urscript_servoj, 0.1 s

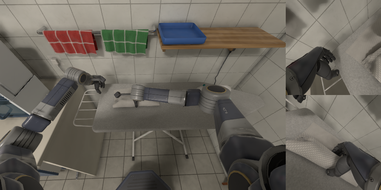R joints 12 70 -97 77 -146 68 -101, 561 10 897, 0 0 -100, 100 0 0, 64, tips 15 7 124, 21 86 125, 4 86 126, -12 87 122, -27 89 109. L joints 43 59 -69 75 45 -64 15, 629 232 951, 0 0 -100, -99 17 0, 36, tips 15 -21 124, 21 -72 125, 4 -73 125, -12 -73 122, -27 -75 109. Torso joints 636. Base. Camera 112 -4 1493, 64 -4 -77, -7 -100 0
servoj([0.2085, 1.2156, -1.6881, 1.3451, -2.5418, 1.1928, -1.7682]) # right
rq_move(84) # right
set_thumb([0.015, 0.007, 0.124]) # right
set_index([0.021, 0.086, 0.125]) # right
set_middle([0.004, 0.086, 0.126]) # right
set_ring([-0.012, 0.087, 0.122]) # right
set_little([-0.027, 0.089, 0.109]) # right
servoj([0.7503, 1.0383, -1.2074, 1.3170, 0.7931, -1.1131, 0.2647]) # left
rq_move(159) # left
set_thumb([0.015, -0.021, 0.124]) # left
set_index([0.021, -0.072, 0.125]) # left
set_middle([0.004, -0.073, 0.125]) # left
set_ring([-0.012, -0.073, 0.122]) # left
set_little([-0.027, -0.075, 0.109]) # left
set_torso([0.636])
set_base([0.000, 0.000, 0.0000])

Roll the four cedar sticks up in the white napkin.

servoj([0.2103, 1.2202, -1.6860, 1.3518, -2.5379, 1.1986, -1.7687]) # right
set_middle([0.004, 0.087, 0.126]) # right
set_ring([-0.013, 0.086, 0.122]) # right
rq_move(158) # left
set_base([0.000, 0.000, 0.0002])
